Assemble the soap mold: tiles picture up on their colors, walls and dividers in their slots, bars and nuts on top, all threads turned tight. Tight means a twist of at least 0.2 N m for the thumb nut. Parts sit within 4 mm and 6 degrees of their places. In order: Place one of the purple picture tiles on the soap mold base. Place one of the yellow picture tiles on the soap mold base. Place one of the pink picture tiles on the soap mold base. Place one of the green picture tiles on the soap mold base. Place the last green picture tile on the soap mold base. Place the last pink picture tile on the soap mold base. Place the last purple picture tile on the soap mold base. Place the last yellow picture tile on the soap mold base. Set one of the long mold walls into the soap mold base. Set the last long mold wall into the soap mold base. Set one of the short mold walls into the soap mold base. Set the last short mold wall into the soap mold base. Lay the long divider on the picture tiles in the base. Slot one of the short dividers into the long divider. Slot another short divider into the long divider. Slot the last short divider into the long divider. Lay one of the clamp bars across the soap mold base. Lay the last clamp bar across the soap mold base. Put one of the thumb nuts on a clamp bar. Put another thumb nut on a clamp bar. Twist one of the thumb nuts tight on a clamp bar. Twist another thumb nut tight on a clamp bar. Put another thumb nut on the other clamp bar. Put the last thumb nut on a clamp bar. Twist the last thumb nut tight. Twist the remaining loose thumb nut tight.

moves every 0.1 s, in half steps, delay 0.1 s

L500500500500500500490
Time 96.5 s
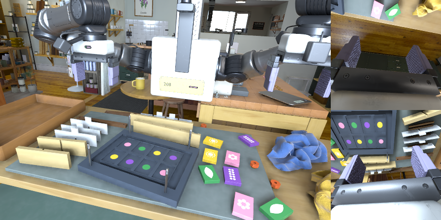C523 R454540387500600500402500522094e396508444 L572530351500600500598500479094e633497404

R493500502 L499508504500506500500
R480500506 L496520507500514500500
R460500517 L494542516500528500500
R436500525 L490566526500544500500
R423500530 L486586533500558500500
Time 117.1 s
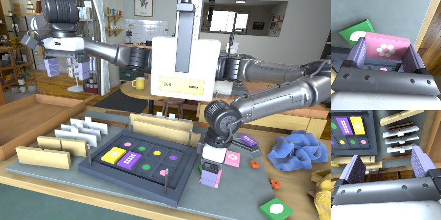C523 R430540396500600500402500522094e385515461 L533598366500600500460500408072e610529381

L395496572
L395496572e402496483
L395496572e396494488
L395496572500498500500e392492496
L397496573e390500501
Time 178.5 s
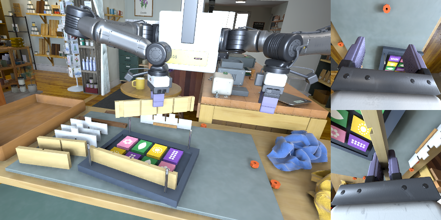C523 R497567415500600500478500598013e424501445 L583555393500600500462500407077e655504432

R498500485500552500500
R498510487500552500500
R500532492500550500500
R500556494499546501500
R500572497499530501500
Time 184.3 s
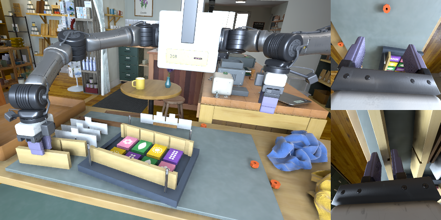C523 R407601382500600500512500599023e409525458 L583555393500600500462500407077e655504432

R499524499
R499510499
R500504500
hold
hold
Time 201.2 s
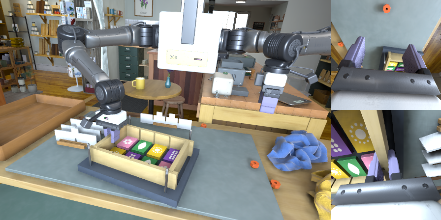C523 R458599403500600500408500538013e408519458 L583555393500600500462500407077e654504432

hold
hold
hold
hold
hold
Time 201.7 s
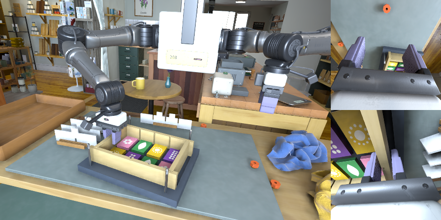C523 R458600403500600500408500538023e408520458 L583555393500600500462500407077e654504432

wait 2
R500484500
R501462501
R506436505500504500500
R512422514500510500492
R530426536500524500500
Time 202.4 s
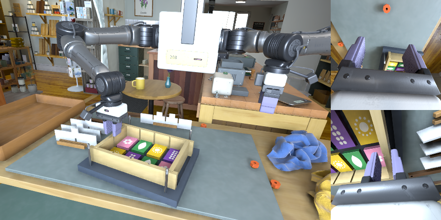C523 R459587405500600500409500541023e406513460 L583555393500600500462500407077e654504432

R550442560500540500500e492464509
R568468582501554501500e500476500 Le500500500
R577490593501564499500e507488493
R580502602501568499500e519504482
R583498599500568500500
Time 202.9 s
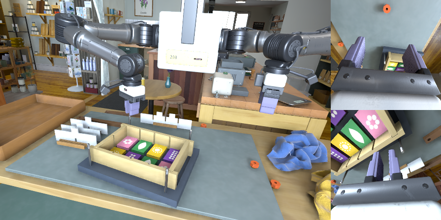C523 R477579427500600499441500581015e406508459 L583555393500600500462500407077e654504432

R585500600501568499500
R583502602501568499500
R582508600501568499500
R579518595501566499500e574542446
R565540577503556500500e573556453
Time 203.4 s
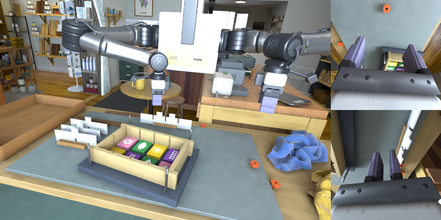C523 R500580454500600499501501600015e421516447 L583555393500600500462500407077e654504432

R549556556501542499500
R527552533500524500500
R509536514500510500500
R500520503
R500506500
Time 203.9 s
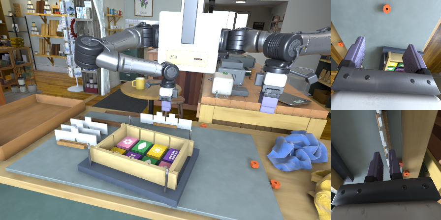C523 R507592462500600500522500598015e429528443 L583555393500600500462500407077e654504432

hold
hold
R500512500
R500528500
R500542500
R500548500
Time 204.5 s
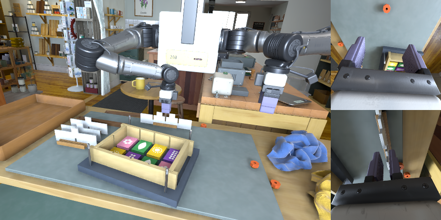C523 R507596462500600500522500598015e429532444 L583555393500600500462500407077e654504432

R499540501
R500528500500500500485e504512501
R500516500
R500508500
hold
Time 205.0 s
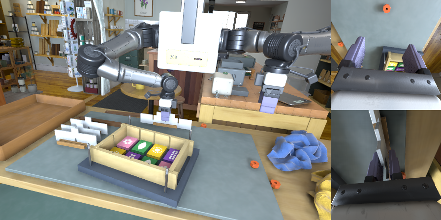C523 R507604462500600500521500598015e430536444 L583555393500600500462500407077e654504432

hold
hold
hold
hold
hold
R500482500
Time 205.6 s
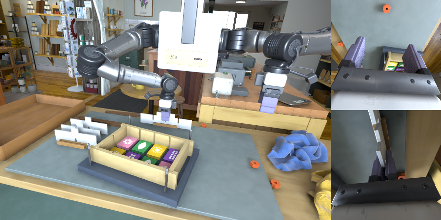C523 R507604462500600500522500598005e430536444 L583555393500600500462500407077e654504432

R500460497
R497436486
R492416471500502500500
R482404440500504500500
R475404412500506500500e464408513
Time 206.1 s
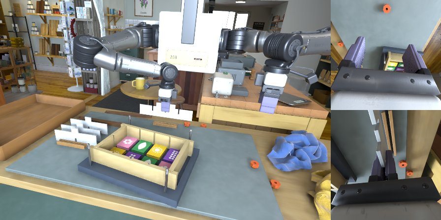C523 R505586455500600500523500597005e426522444 L583556393500600500462500407077e654504432

R472416392500508500500
R470434382500508500500
R470460379500508500500
R470480379500508500500
R468488378499508501500
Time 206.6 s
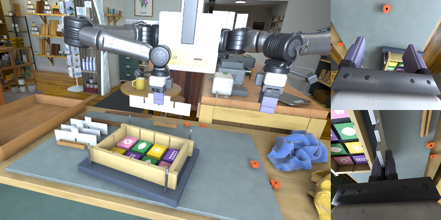C523 R497570423500600501530499595005e420510447 L583555393500600500462500407077e655504432

R467492380499508501500e514490491
R469506384497508500500
R472526392497508500500
R480550419499506501500
R487566447
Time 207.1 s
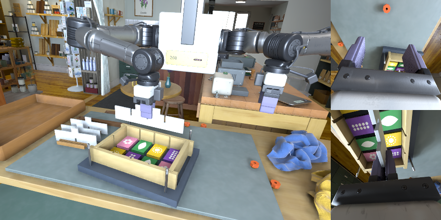C523 R489574394500600500537499593005e426512443 L583555393500600500462500407077e654505432

R493560475499502501500
R500542492
R501524499
hold
hold
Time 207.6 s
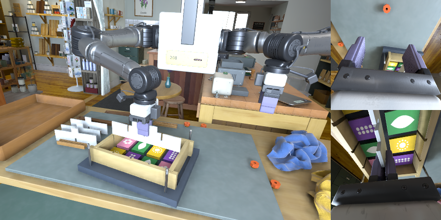C523 R488583390500600500538500593005e428518442 L583555393500600500462500407077e654505432

hold
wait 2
R500504503
R500506503
R499508501
R500510500
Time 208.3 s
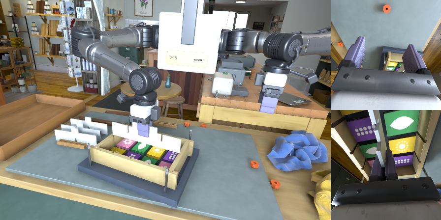C523 R488585391500600500538500593005e428519442 L583555393500600500462500407077e654505432

R500510500
R500510500
R500510500
R500510500
R500508500
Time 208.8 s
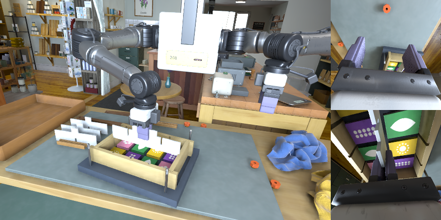C523 R488588391500600500538500593005e428520442 L583555393500600500462500407077e654505432

R500510500
R500510500
R500510500
R500508500
R500510500
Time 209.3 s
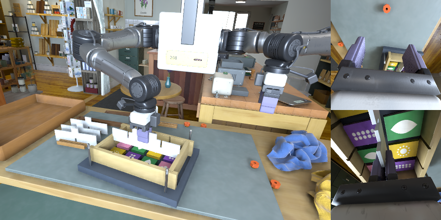C523 R488590391500600500538500593005e428522442 L583555393500600500462500407077e654505432

R500510500
R500510500
R500508500
R500510500
R500510500
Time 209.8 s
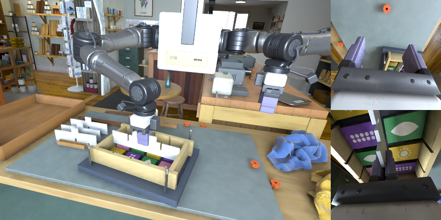C523 R488593391500600500538500593005e429523442 L583555393500600500462500407077e654505432

R500510500
R500510500
R500510500
R500510500
R500510500
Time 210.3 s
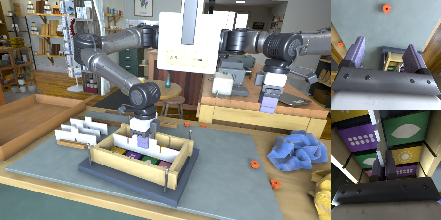C523 R488596391500600500538500593005e429525442 L583555393500600500462500407077e654505432

R500508500
R500508500500500500510
R500506500
hold
hold
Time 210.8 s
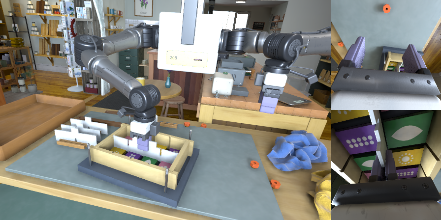C523 R488598391500600500538500593012e430526442 L583555393500600500462500407077e654505432

hold
hold
hold
hold
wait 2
R500482500
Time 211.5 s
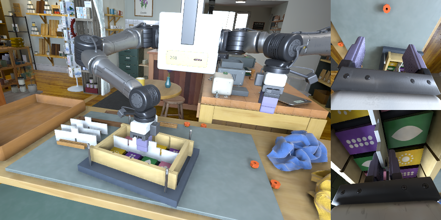C523 R488598391500600500538500593015e430526442 L583555393500600500462500407077e654505432

R500462500
R499438499
R493424502
R476438508500498500500e475460512
R452464516500496500500e458470524
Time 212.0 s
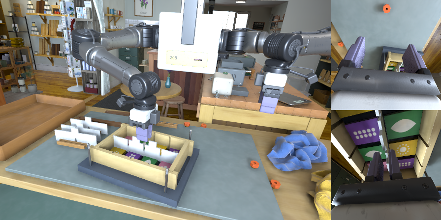C523 R487584391500600500538501593015e425517444 L583555393500600500462500407077e654504432

R429488524501494499500
R409506533501492499500
R399508535500490500500
R395510537501490501500
R394510538500492500500
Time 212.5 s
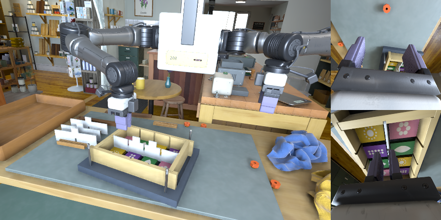C523 R464582399500600500531500595015e407516458 L583555393500600500462500407077e655505432

R394510538500492500500e438498573
R394510538501490501500e446492570
R394510535500490500500
R398510536500492500500
R404510536501492501500
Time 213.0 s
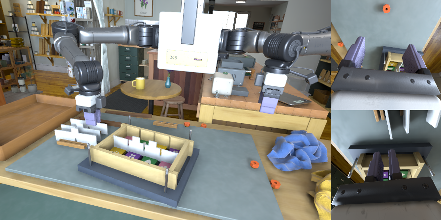C523 R435585409500600500523500597015e392516478 L583556393500600500462500407077e655505432

R423514527500494500500
R444518519500496500500
R469524510
R489526503
R500518500
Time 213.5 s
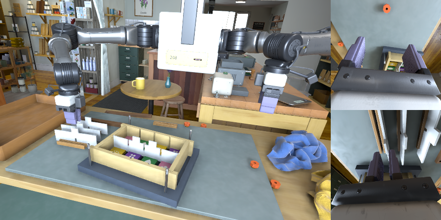C523 R419590415500600500518500598015e388518486 L583555393500600500462500407077e655504432

R500506500
hold
hold
R500516500500498500500
R501530501
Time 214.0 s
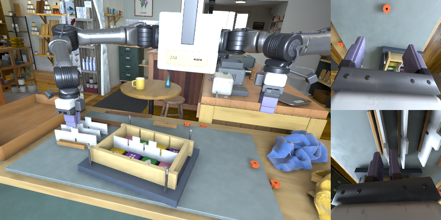C523 R419593415500600500518500598015e389519486 L583555393500600500462500407077e654504432

R501534501e504506493
R500528500499500501485
R500518500
R501510501500500500500
hold
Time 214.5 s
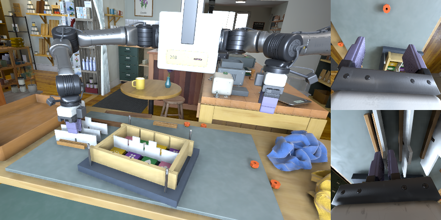C523 R419599416500600500518500598005e389521485 L583556393500600500462500407077e654504432

hold
hold
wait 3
R500482500
R501462499
R511436494500492500500
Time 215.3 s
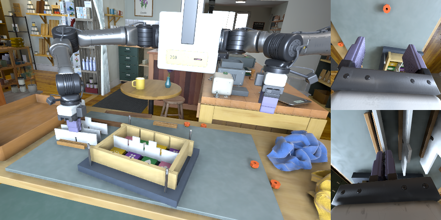C523 R419595415500600500517500598004e389519485 L583555393500600500462500407077e654504432

R529416489500482500500
R559404478500468500500
R587404468500456500500
R607418460501450499500e540462428
R616438457503448500500e549464420
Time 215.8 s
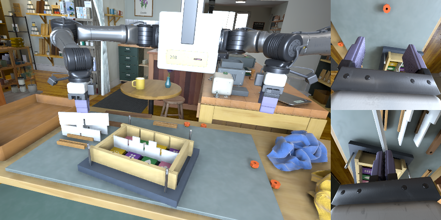C523 R437571409500600500485500599004e393510476 L583555393500600500462500407077e654504432

R619460454500448500500e559478416
R619480457500450500500e565490418
R619488457500450500500
R620492456500450500500
R617492456499450499500
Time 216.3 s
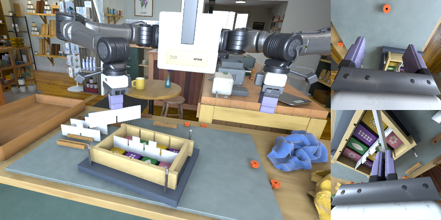C523 R470565396499600500440499580004e413507453 L583555393500600500462500407077e654504432

R616494457499450499500
R614506459500448500500
R606524462500450500500
R580548470499460499500e572526463
R552564480499470499500
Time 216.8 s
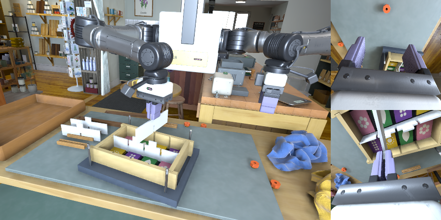C523 R499569386500600500411500545004e437511438 L583555393500600500462500407077e654504432

R522556491500482500500
R506538497
R499520499
hold
hold
